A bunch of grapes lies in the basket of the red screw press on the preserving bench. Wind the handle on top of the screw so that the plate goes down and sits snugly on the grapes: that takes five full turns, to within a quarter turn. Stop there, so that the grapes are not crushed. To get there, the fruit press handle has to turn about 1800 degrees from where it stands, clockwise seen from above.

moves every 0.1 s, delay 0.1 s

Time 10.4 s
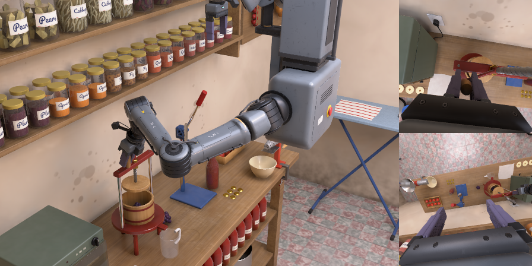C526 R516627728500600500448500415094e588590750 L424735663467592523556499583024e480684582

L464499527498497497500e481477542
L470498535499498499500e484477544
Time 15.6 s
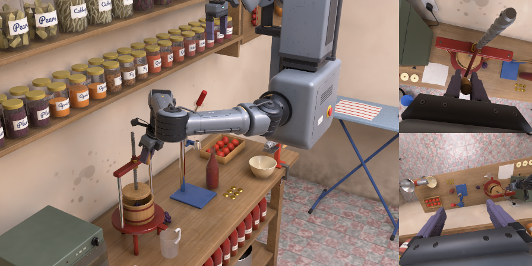C526 R516626728500600500448500415094e588590750 L445734668469593519553500585024e478656584

hold
hold
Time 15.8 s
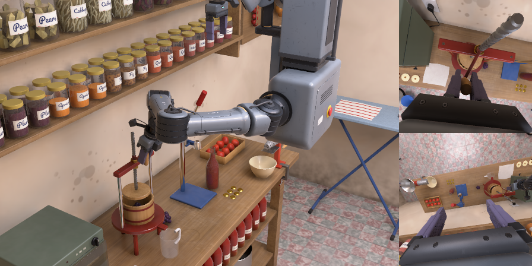C526 R516626728500600500448500415094e588590750 L444734667469593520553500585024e478656583

L490500494
L480500488
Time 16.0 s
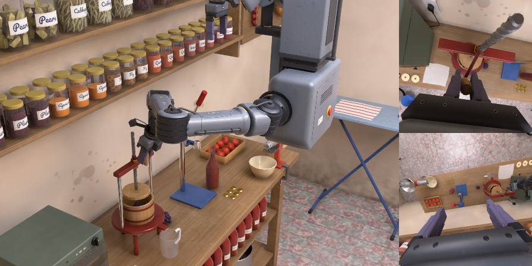C526 R516626728500600500448500415094e588590750 L443734667469593519553500585024e478656583

L470500488
L462500491
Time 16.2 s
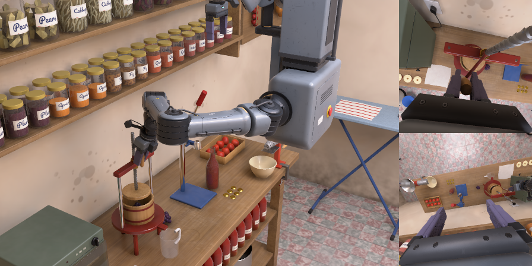C526 R516627728500600500448500415094e588590750 L438734664469593519553500585024e479657581

L456500499e494498512
L454500508e490495522
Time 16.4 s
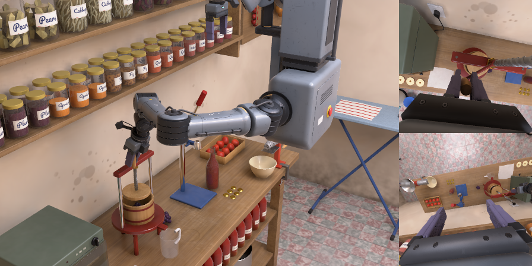C526 R516627728500600500448500415094e588590750 L430734662470593519553500585024e479657582

L457499519
L462499527500499502500
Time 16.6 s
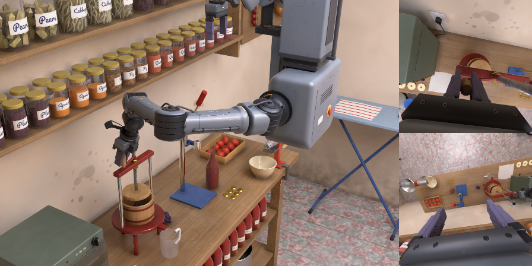C526 R516627728500600500448500415094e588590750 L419734664470593519553500585024e477656586

L470499536
L478499542
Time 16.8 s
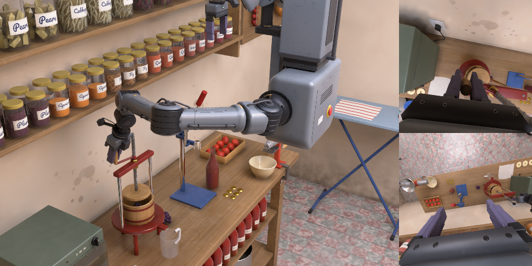C526 R516627728500600500448500415094e588590750 L412734671469593519553500585024e473656595

L488499546
L499499547
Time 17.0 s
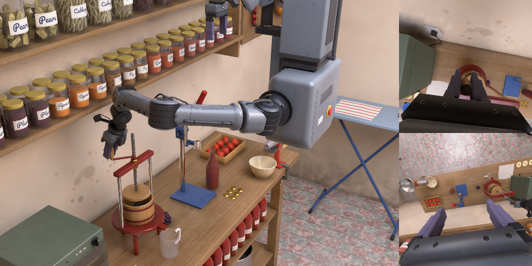C526 R516626728500600500448500415094e588590750 L407734683469593519553500585024e470656610

L510499547
L520499544501500501500e500496528
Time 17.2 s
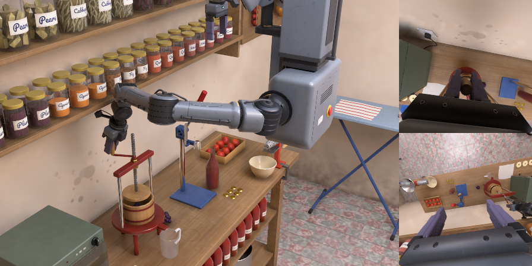C526 R516626728500600500448500415094e588590750 L408734690469593519553500585024e469656615

L529499537
L537499530
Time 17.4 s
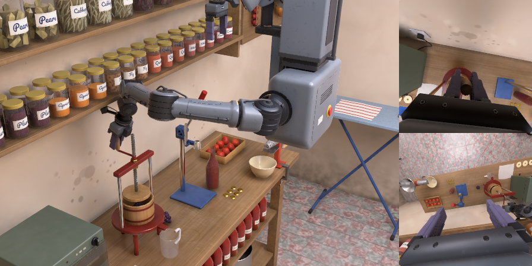C526 R516626728500600500448500415094e588590750 L413734699468593520553500585024e469655621

L543500521
L546500511
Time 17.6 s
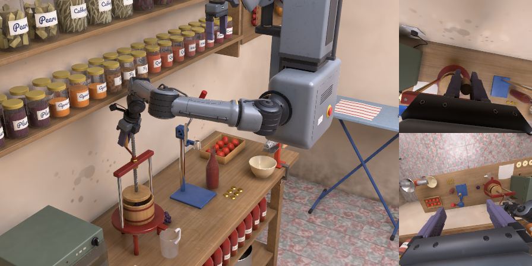C526 R516626728500600500448500415094e588590750 L421734705468593520553500585024e469655624

L547500499
L546500489
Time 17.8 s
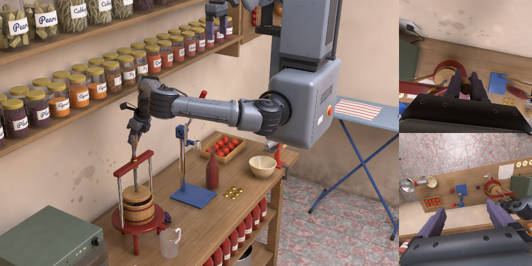C526 R516626728500600500448500415094e588590750 L431734707468592520553500585024e469655624

L541500478500499500500
L535500470e502497471
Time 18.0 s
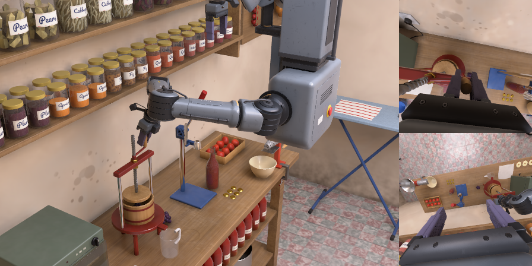C526 R516626728500600500448500415094e588590750 L441734704467592521553500585024e469655620

L526500461e504497465
L518500456
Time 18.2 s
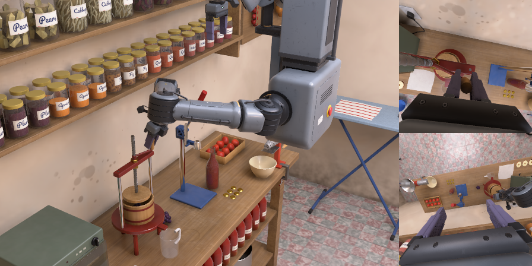C526 R516626728500600500448500415094e588590750 L450734695467592521553499585024e470654609

L506500453
L494500452
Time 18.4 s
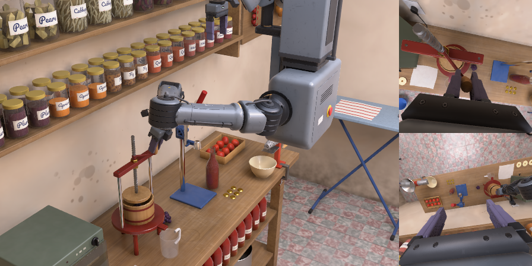C526 R516626728500600500448500415094e588590750 L452734687467592521553499585024e471654604

L482500453
L473500458
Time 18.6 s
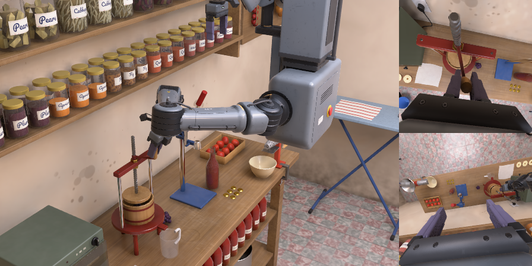C526 R516627728500600500448500415094e588590750 L451734677467592521553500585024e474656594

L464500466500499501500
L459501473e509502482
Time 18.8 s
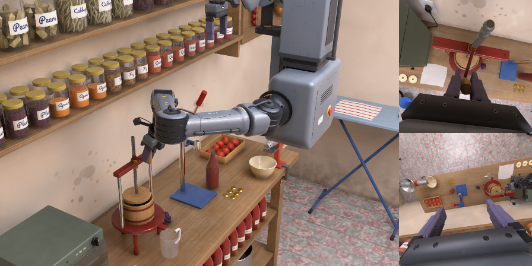C526 R516627728500600500448500415094e588590750 L445734668468592521553500585024e477657584

L454500484
L451500494
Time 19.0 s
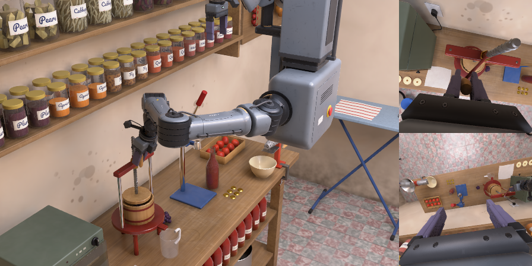C526 R516627728500600500448500415094e588590750 L436734663467592520553500585024e480658580

L452500506
L455499516
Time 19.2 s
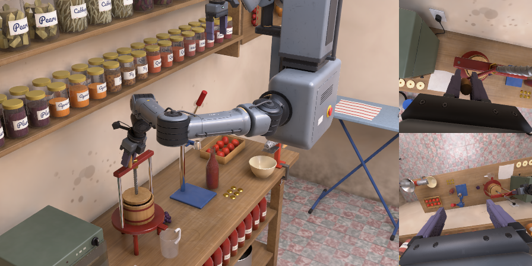C526 R516627728500600500448500415094e588590750 L426734662468592520553500585024e479658582

L460499526
L466499534
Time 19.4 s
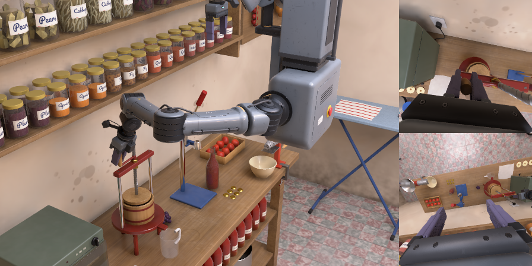C526 R516626728500600500448500415094e588590750 L414734668468592520553500585024e474658592

L476499541e488496545
L486499544e491496545
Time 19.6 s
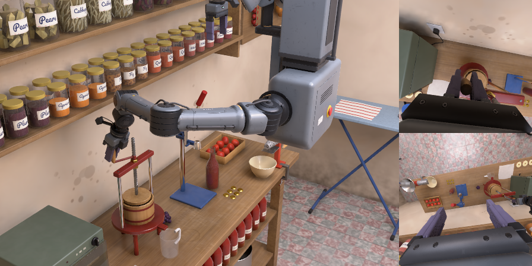C526 R516626728500600500448500415094e588590750 L409734675467592521553500585024e472658597

L497499547501499502500e493498543
L506499547
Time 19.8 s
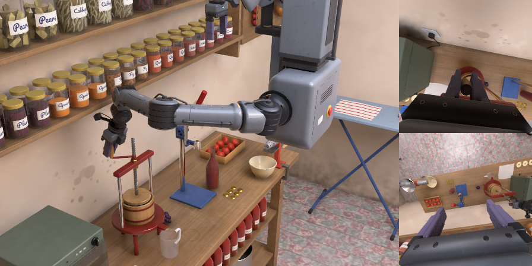C526 R516626728500600500448500415094e588590750 L407734687467592521553500585024e470657612

L517499543
L527499539
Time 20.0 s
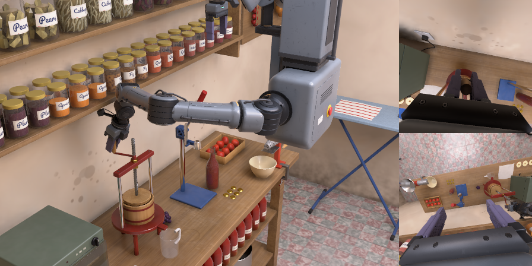C526 R516626728500600500448500415094e588590750 L409734694466592521553500585024e469657616

L536499531
L542499524
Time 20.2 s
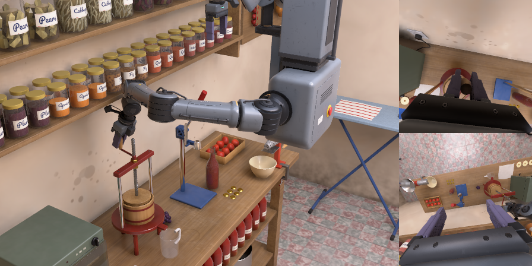C526 R516626728500600500448500415094e588590750 L415734702466592521553500585024e469657621

L545500512500500500500
L547500502
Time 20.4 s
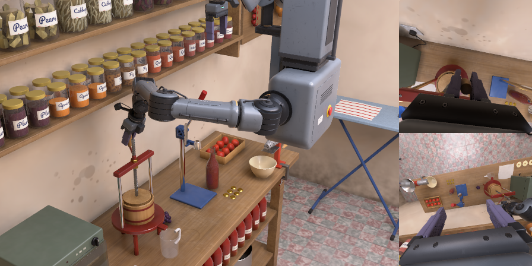C526 R516626728500600500448500415094e588590750 L425734706466591521553500585024e469657623

L545500491e501495484
L543500481500500500500
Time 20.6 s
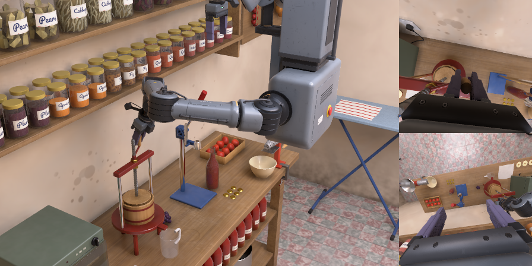C526 R516626728500600500448500415094e588590750 L435734706465591522553500585024e469657621

L537500471500499500500
L530500463
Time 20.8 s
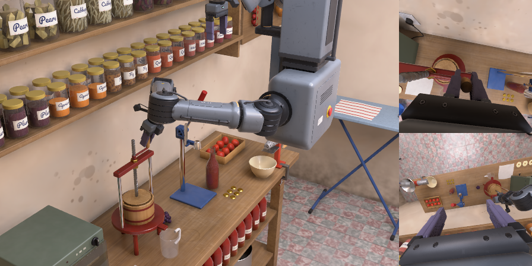C526 R516626728500600500448500415094e588590750 L444734702465591522553500585024e469655616

L519501457
L509501453
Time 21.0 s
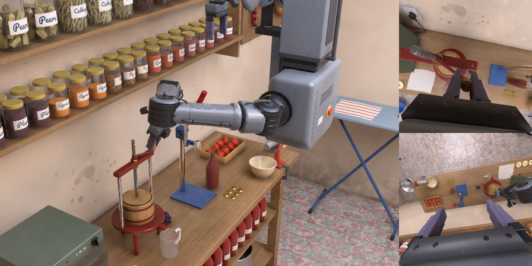C526 R516626728500600500448500415094e588590750 L450734694465591522553500585024e470656609

L496501450499499500500
L485501452
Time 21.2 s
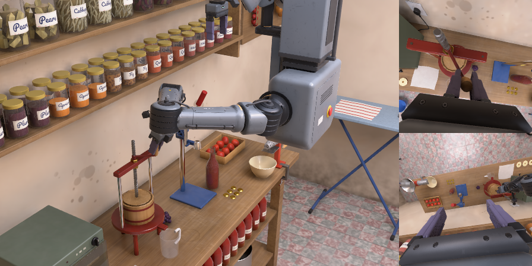C526 R516627728500600500448500415094e588590750 L452734681465591522553500585024e474657594

L475501457500499500500e517504457
L467500463500499501500
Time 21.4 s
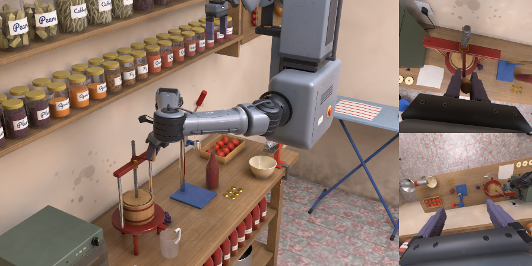C526 R516627728500600500448500415094e588590750 L449734674465591522553500585024e476658589

L460500471
L455500481
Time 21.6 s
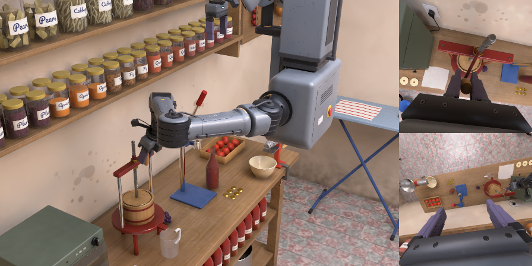C526 R516627728500600500448500415094e588590750 L442734666465591522553500585024e479659581

L451500493501499501500
L451500503
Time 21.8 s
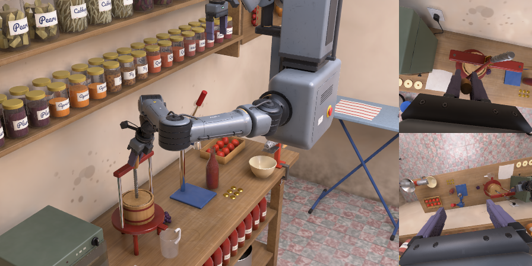C526 R516627728500600500448500415094e588590750 L432734662465591522553500585024e480660578

L454500514
L459500523e484495536
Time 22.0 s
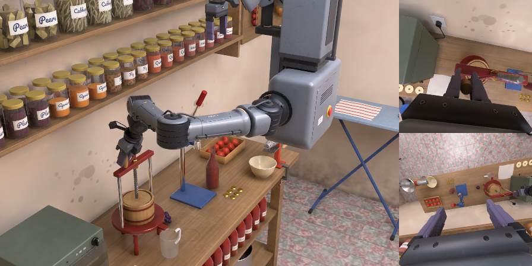C526 R516627728500600500448500415094e588590750 L421734664465591523553499585024e479660581

L466499532e485494540
L474499539e486498544
